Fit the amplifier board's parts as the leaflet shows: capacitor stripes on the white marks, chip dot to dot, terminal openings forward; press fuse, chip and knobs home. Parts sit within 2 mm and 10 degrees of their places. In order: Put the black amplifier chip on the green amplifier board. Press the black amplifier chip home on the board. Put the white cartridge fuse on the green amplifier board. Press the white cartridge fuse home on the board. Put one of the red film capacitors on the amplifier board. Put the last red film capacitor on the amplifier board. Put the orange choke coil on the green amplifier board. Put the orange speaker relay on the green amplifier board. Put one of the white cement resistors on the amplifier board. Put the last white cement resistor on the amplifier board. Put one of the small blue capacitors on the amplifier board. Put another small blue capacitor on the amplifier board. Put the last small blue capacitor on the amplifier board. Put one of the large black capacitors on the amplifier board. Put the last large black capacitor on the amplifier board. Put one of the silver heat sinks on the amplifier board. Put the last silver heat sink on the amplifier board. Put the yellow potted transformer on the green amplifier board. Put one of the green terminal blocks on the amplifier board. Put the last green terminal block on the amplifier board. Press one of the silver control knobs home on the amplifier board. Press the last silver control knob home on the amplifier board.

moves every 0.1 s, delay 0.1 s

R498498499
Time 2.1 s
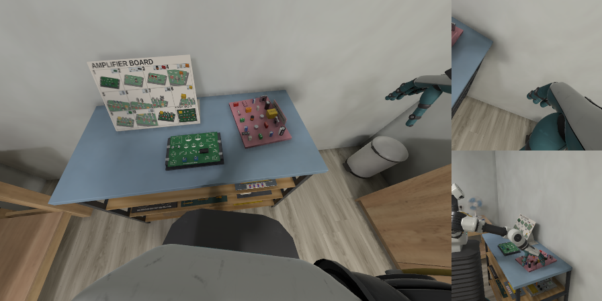C558 R638583341500600500509500600096t515488623i521606624m504606625r487607622l472604602e619511242 E506554

R498495498
R498487498e500490499
R499479498e498480500
R499475499e496472503
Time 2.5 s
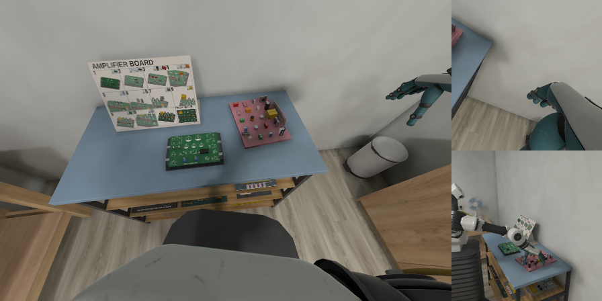C557 R638582342500600500509500600096t515488623i521606624m504606625r487607622l472604602e618512242 E506554

R498482498e497476505
R498490499e499486504
hold
hold
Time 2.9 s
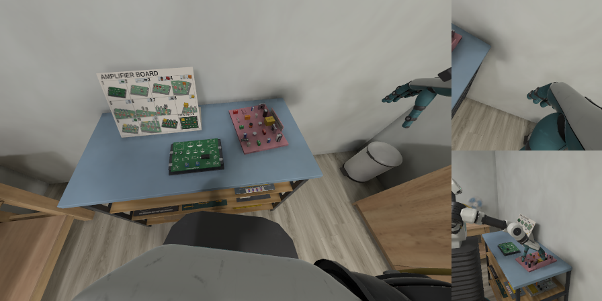C556 R639583344500600500509500600096t515488623i521606624m504606625r487607622l472604602e617509246 E506554

hold
hold
hold
E495498
E474489
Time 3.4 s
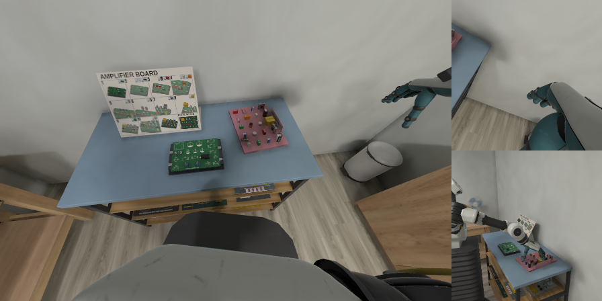C556 R638583344500600500509500600096t515488623i521606624m504606625r487607622l472604602e617509246 E506554

E442476
E411464
E395458
E401460
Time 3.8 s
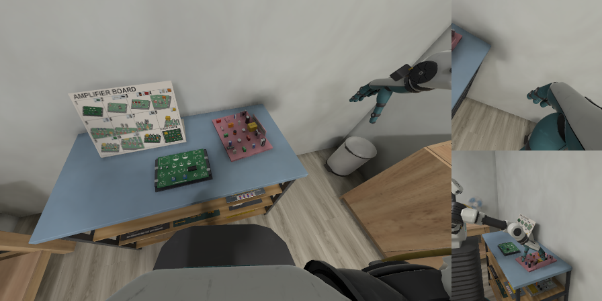C552 R616585365500600500491500600096t515488623i521606624m504606625r487607622l472604602e612510265 E495550

E427470
hold
hold
hold
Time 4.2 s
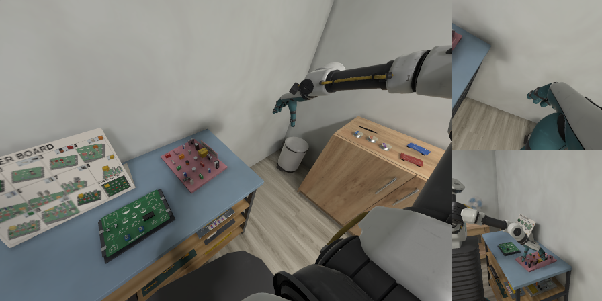C544 R563588394500600500458500591096t515488623i521606624m504606625r487607622l472604602e594513299 E475542

hold
hold
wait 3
R501499498
R502500497
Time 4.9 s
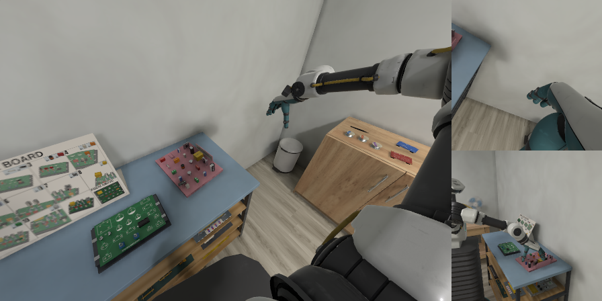C543 R559588396500600500456500590096t515488623i521606624m504606625r487607622l472604602e592514301 E474541

R504500495500501501500
R506501494499501502500
R508502493499501502500
R509503492499500502500
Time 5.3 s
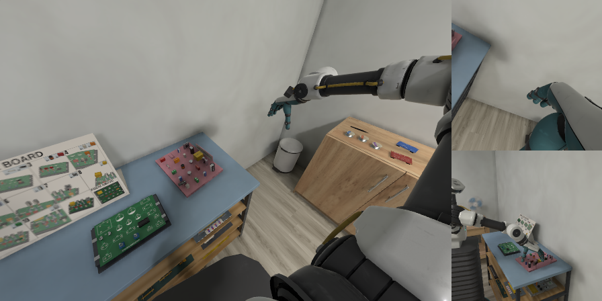C543 R562589395498600499457500590096t515488623i521606624m504606625r487607622l472604602e595516299 E474541

R509505491498500503500
R509506491498501503500
R508508490498501504500
R506509490498500504500
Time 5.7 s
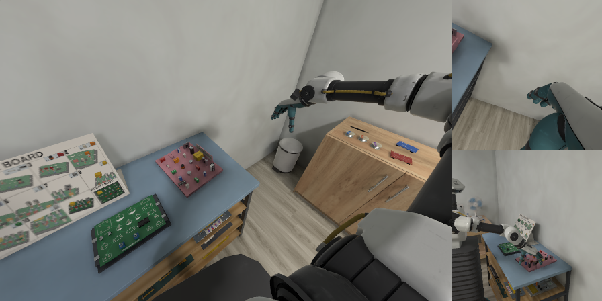C543 R565591392494600497458500591096t515488623i521606624m504606625r487607622l472604602e601523297 E474541

R504511490498500504500
R501512490498500504500
R497514490498499505500
R495514491498499505500e510549496
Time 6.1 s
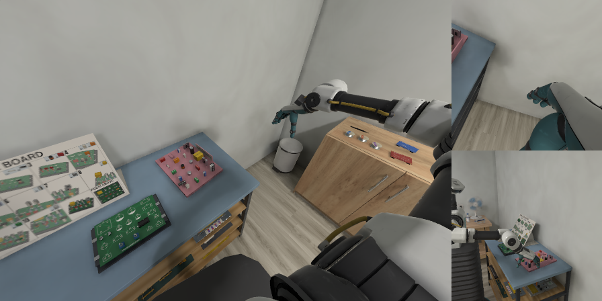C543 R566596389488599494458500591096t515488623i521606624m504606625r487607622l472604602e608537294 E474541

R491515492498498505500e507552497
R486515493498498505500e501556499
R482514494499497504500
R478513495499497503500
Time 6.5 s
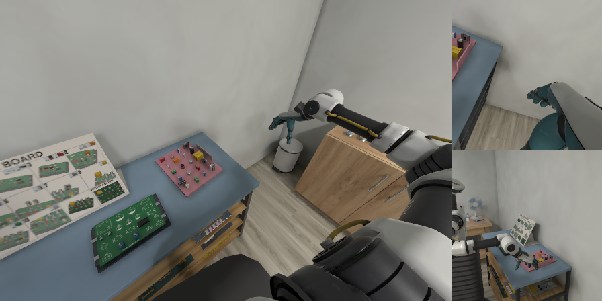C543 R562603386482598491455500589096t515488623i521606624m504606625r487607622l472604602e611556293 E474541

R475512496499496503500
R472510498499496503500
R469507499499496502500
R466505499499496501500
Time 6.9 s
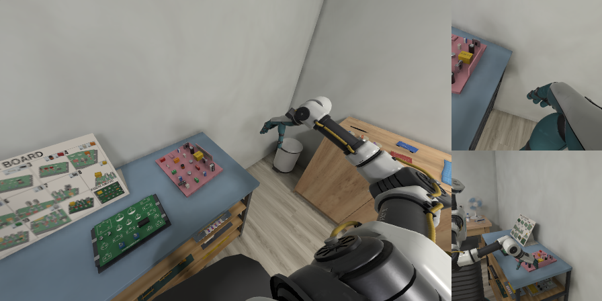C543 R553607385478597489451499587096t515488623i521606624m504606625r487607622l472604602e606575295 E474541

R464503499499495501500
R463499499499495500500
R462496499500495500500
R461493499500496500500
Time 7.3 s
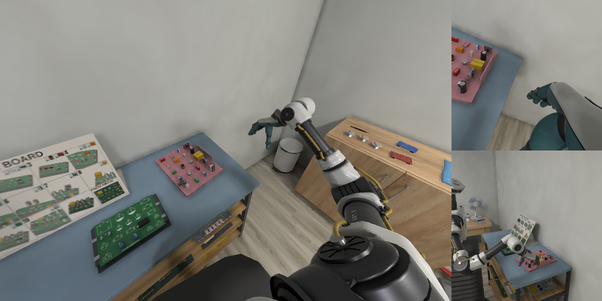C543 R539609385478597486446500584096t515488623i521606624m504606625r487607622l472604602e592592302 E474541

R461491498500496500500
R462489497500496500500
R465487496500496500500
R466485495500496500500
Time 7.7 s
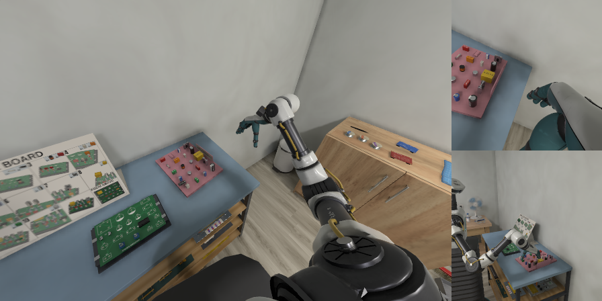C543 R525606384479597485441499581096t515488623i521606624m504606625r487607622l472604602e576601308 E474541

R469485494500496499500
R472485494500496499500
R475486494500497499500
R478486494501497500500
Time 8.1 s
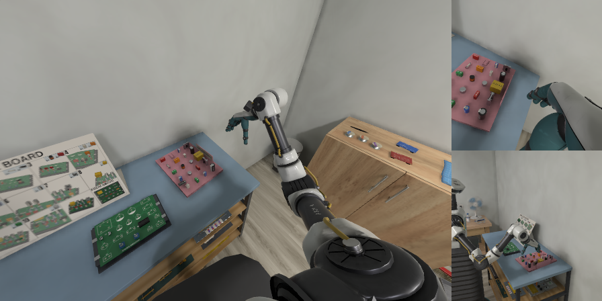C543 R513601383480597484437500578096t515488623i521606624m504606625r487607622l472604602e561604313 E474541

R482488495
R486490495500498500500
R490493496
R494495497
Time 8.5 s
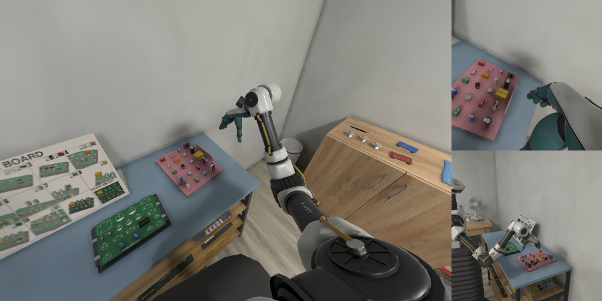C543 R507597381481597483435500576096t515488623i521606624m504606625r487607622l472604602e552604315 E474541

hold
hold
R499498498
hold
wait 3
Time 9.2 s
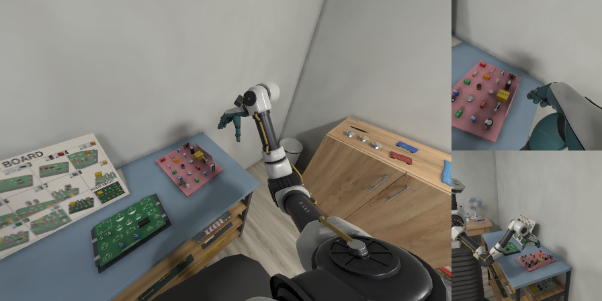C543 R506596381481597483435500576096t515488623i521606624m504606625r487607622l472604602e550604315 E474541

R499497498
hold
R499497498
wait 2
R491499496500499500500
R480501493499498501500
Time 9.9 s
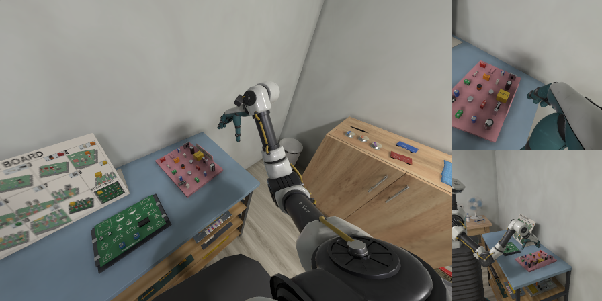C543 R506596381481597483435500576096t515488623i521606624m504606625r487607622l472604602e550603315 E474541

R464503489498496503500
R452505486496494504500
R443506484495492505500
R439507483494491506500
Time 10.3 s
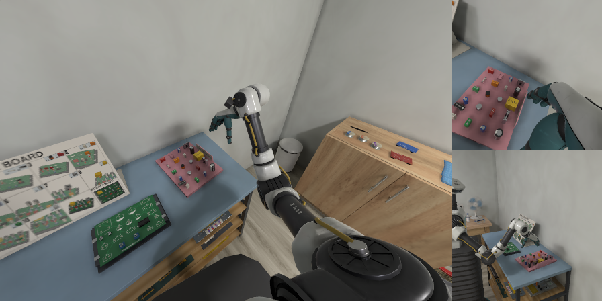C543 R494598377478595480431500572096t515488623i521606624m504606625r487607622l472604602e539606314 E474541

R438508482494491506500
R438508482494491506500
R437508482494491506500
R437508482494491505500
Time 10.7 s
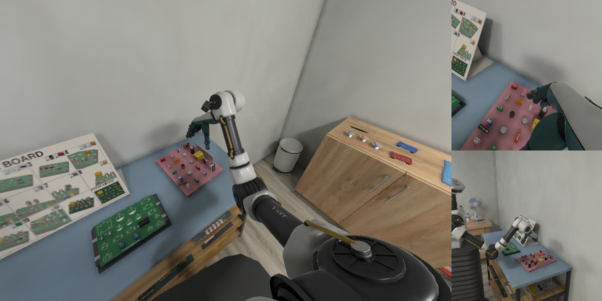C543 R470601370475591469423500563096t515488623i521606624m504606625r487607622l472604602e520606311 E474541

R440507483494491505500
R446506485494492504500
R458504488496494503500
R472502491498497502500
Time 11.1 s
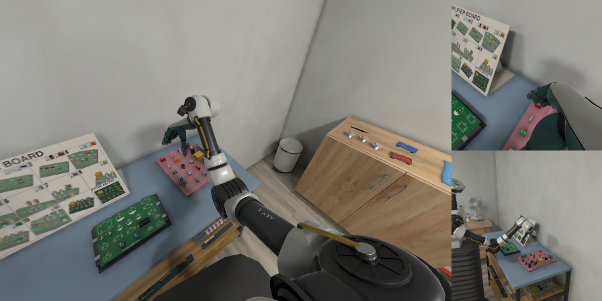C543 R447604364473586457416500553096t515488623i521606624m504606625r487607622l472604602e505602307 E474541

R487500495
hold
hold
hold
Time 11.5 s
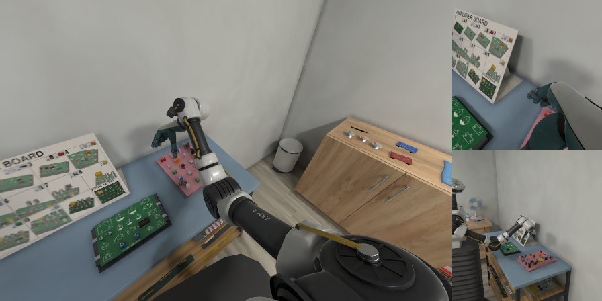C543 R440605362473585455414500551096t515488623i521606624m504606625r487607622l472604602e501600306 E474541

hold
Rm500499500
Ri498500500m500485500r500492501l500499501
Ri496500500m500453485r500462496l502480507
Ri495500500m501445465r502437471l505448498
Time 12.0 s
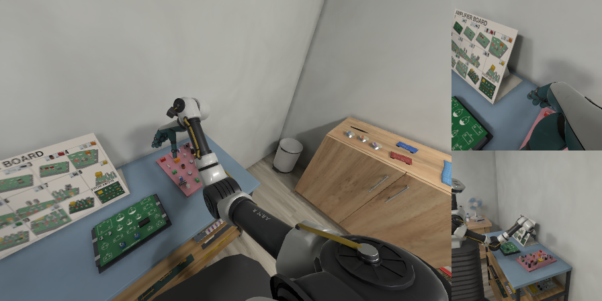C543 R440605362473585455414500551096t515488623i520606624m504596625r487601622l472603603e501600306 E474541

Rm502459453r502447450l507438471
Ri498500500m502483465r502475452l505460452
Rr501496474l502487464
Rl500500483
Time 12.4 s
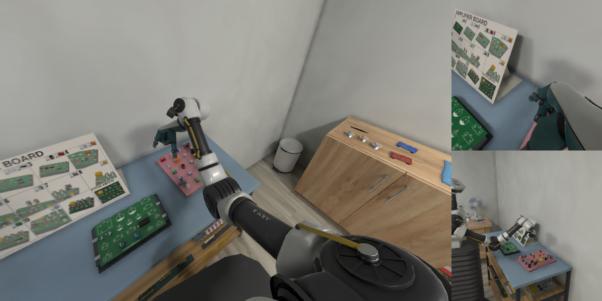C543 R440605362473585455414500551072t515488623i516605624m506544577r490540571l479538569e501600306 E474541

Rr500500498
R501497501502497499500t500511501i500489501m500500499r500500498l500501497
R504493507506491497500
R506489512511485495500t500514501i500486501
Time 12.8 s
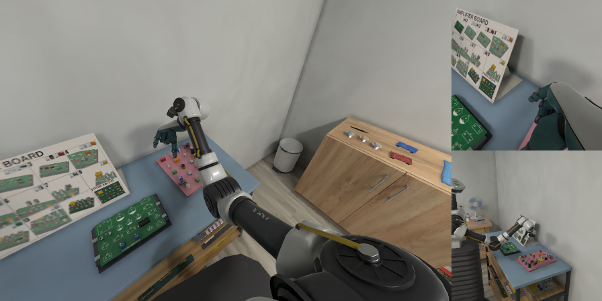C543 R440605362475586456413500549062t515494624i515598625m506543574r490540566l478539560e501599306 E474541

R508486515515480494500t500512500i500487500
R509486515518476494500t500513500i500487500
R510485514519475495500t500512500i500488500
R510485514520475496500t500512500i500488500
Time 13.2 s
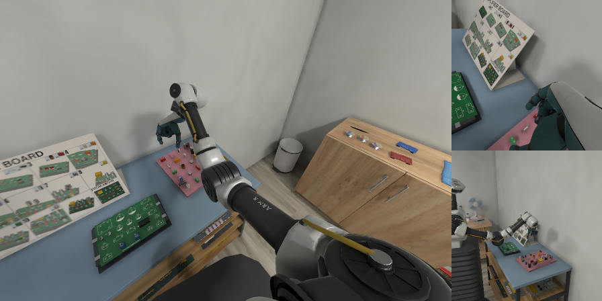C543 R444601369492595469403499523038t515510624i515582625m506543574r490540566l478539560e500589312 E474541

R510485514521475498500t500510500i500488500
R511486515521475500500t500509500i500495500
R512487514520475502500t500508500i500495500
R513487515519475503500t500502499i500495499
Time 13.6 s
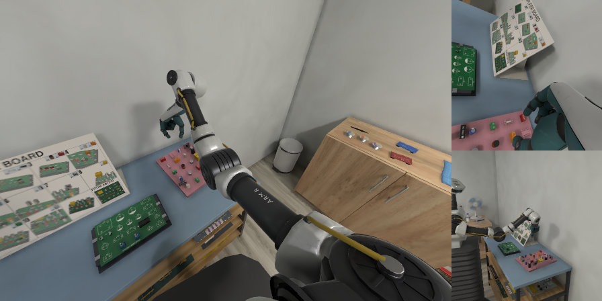C543 R449596376500600495401499490020t515522625i516571625m506543574r490540566l478539560e499580316 E474541

R512487514519475505500t501514496i502482495m500500498r500501498l501500498
R512488514517477506500t500504499i500496499m500501500r500501500l501500500
R511489512514481505500t501513497i501491497m500500498r500500498l501500498
R508491509509487504500t500497501i499504502m500500501r500500501l500500501
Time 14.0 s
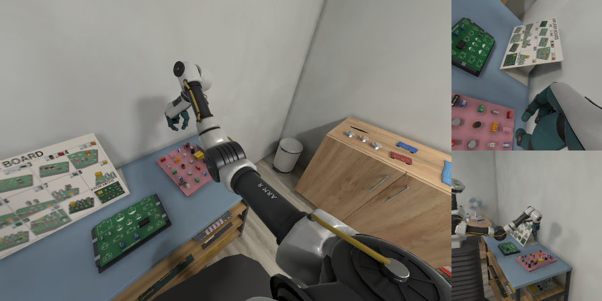C543 R454592383491598518409499458006t516531623i516560623m506544573r490541565l479539559e502576319 E474541

Rt500506499i500495499m500500498r500500498l500500499
R501498500t499492503i498509503m500500502r500500502l500500501
Ri499508502r500500501
hold
